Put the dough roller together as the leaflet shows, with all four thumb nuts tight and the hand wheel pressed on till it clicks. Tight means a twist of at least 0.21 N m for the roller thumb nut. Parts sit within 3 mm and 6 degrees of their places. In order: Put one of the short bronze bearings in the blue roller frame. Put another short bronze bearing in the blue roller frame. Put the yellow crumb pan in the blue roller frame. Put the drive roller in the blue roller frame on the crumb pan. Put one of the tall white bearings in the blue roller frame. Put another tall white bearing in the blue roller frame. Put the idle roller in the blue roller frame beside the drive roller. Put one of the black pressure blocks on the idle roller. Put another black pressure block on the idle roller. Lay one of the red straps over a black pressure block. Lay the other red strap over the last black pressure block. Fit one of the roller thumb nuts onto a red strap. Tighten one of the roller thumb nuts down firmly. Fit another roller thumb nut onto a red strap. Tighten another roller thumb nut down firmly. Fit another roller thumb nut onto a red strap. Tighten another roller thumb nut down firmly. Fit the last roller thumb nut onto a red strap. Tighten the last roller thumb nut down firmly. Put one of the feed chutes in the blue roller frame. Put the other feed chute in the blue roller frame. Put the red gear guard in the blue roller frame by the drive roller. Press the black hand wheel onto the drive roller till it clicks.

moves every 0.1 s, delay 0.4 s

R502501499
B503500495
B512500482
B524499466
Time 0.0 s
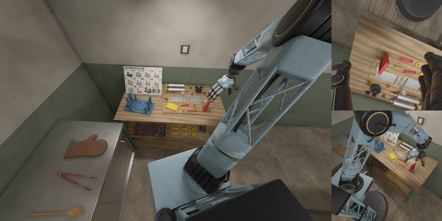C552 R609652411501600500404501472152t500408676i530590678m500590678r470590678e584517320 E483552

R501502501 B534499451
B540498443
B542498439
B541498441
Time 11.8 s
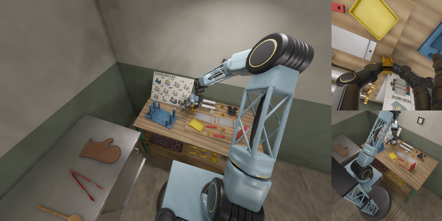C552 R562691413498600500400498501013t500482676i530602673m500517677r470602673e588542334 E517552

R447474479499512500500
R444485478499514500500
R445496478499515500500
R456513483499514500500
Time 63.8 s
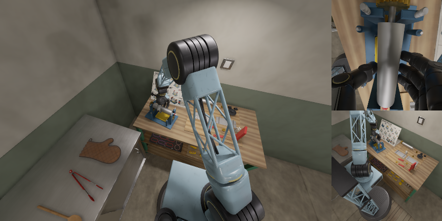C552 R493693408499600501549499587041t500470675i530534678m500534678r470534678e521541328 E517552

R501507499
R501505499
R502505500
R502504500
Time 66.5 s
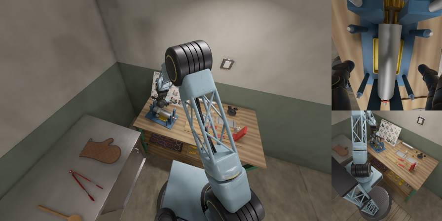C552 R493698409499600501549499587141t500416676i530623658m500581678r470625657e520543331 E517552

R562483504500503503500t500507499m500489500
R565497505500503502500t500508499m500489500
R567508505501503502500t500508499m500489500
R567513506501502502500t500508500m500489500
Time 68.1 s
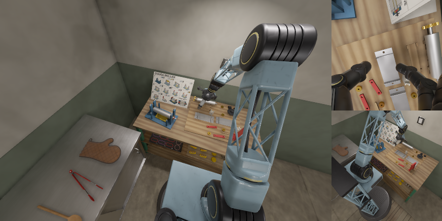C552 R585684415488599510561499579052t500455676i530623658m500530678r470625657e577534329 E517552

R524527502t500504500i500502498r500501499
R510522500501501500500t500506499i500503497m500495499r500500501
R502514499t500503500i500504496m500503500r500501500
R501507499i500505496
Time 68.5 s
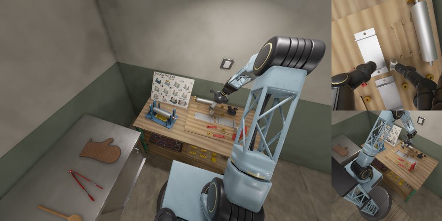C552 R611694417486598512564500577037t500466676i530623659m500526678r470624658e594543333 E517552

Rt500499501i500503497
Ri500503497
hold
hold
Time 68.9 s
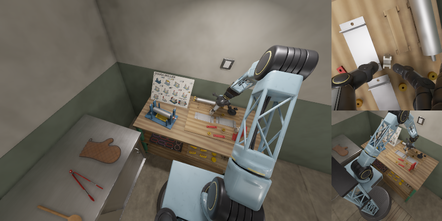C552 R617703417485598513565500576029t500470675i530621661m500522677r470624657e600550336 E517552

hold
hold
R500502500
hold
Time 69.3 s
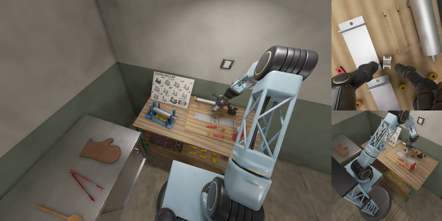C552 R617703417485598514565499576035t500469676i530624657m500528678r470625657e600550336 E517552

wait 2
R502505500
R502510500
R501514500
R501516500
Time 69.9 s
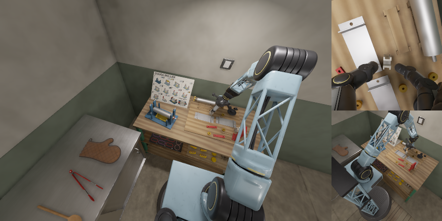C552 R617703417485598514565499576035t500469676i530624657m500528678r470625657e600550336 E517552

R501516500
R501514500
R501509500
R501505499
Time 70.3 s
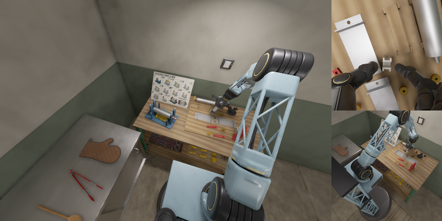C552 R617707418485598513565499576035t500469676i530624657m500528678r470625657e601552338 E517552

hold
R501502500500501501500
hold
R502501499500500500500
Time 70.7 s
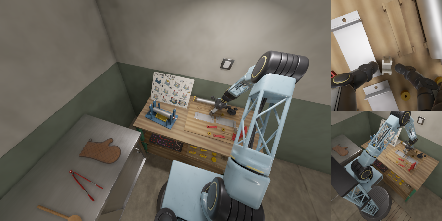C552 R617712418485598513565499576035t500469676i530624657m500528678r470625657e603555340 E517552

Rt500502500m500499501
Rt500505500m500496501
Rt500505500
Rt500505500m500494500
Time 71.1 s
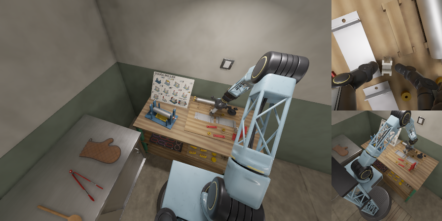C552 R617712418485598514566500575035t500469676i530624657m500528678r470625657e603556340 E517552

Rt500505500m500494500
Rt500505500m500494500
Rt500505500m500494500
Rt500505500m500494500
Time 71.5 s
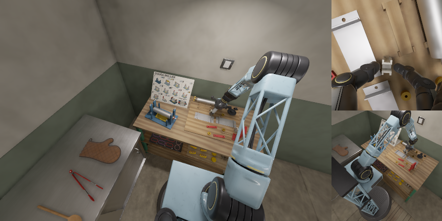C552 R617712418485598514566500575028t500474676i530624657m500525679r470625657e603556340 E517552

Rt500502499m500496498
Rt500504498i500497503m500492496r500498502
Rt500507497i500493506m500487495r500494505
Rt500508497m500487495r500492507
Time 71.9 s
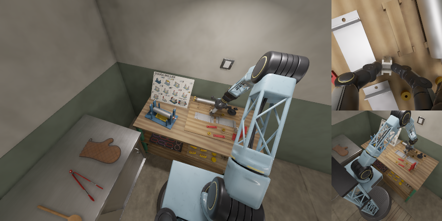C552 R617712418485598514566500575018t500478676i530624657m500519679r470625657e603556340 E517552

R500500500t500509497i500492506m500487495r500492506
R500494500i500492506r500492506
R499485499500498500500t500505498i500492506m500492497r500492506
R495471496500492500500t500504499i500492505m500494498r500492505
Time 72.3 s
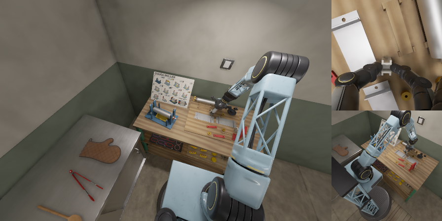C552 R617712418485598514566500575014t500479676i530620661m500517678r470621660e603556340 E517552

R489461492500485500500i500493504
R476457484500478500500i500495503m500492497r500497502
R464460477500473500500t500506498i500493504m500491497r500495503
R455466470499472500500t500507498i500493504m500489496r500494503
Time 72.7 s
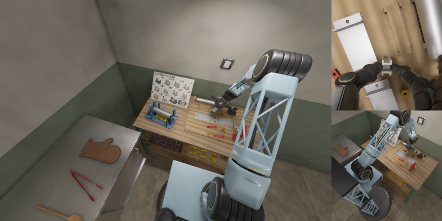C552 R617708417485598513564499577014t500480676i530611668m500517678r470612668e602553338 E517552

R451473467499472501500t500508497i500494503m500488495r500495502
R448479467499473501500t500508497i500495502m500486495r500496502
R446482468499474501500t500509497m500485494r500494503
R443483472498474500500i500497501
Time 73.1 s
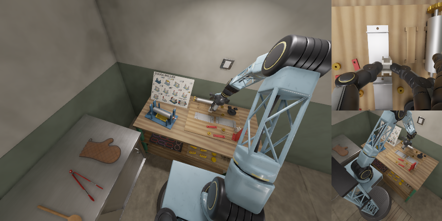C552 R604690410482598508534498594014t500479676i530603673m500517678r470605672e598540329 E517552

R441482476498474500500i500498501
R439481482499474501500r500498501
R439481488499474501500e466491497
R438481497499475501500
